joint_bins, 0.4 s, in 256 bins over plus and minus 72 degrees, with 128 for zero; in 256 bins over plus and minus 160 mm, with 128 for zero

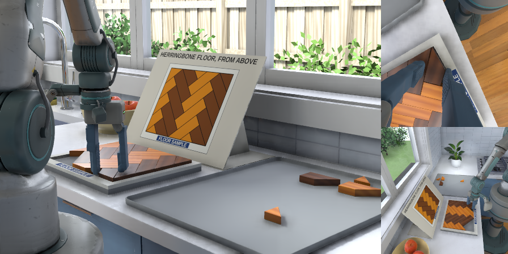R joints -51 19 127 0 34 -7, 289 321 40, 0 -1 -100, -85 52 0, 44. Torso joints 196. Base. Camera -115 -853 379, 47 86 -20, 88 -48 -1

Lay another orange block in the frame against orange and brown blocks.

128 127 128 128 129 128 123 128 128 128 128
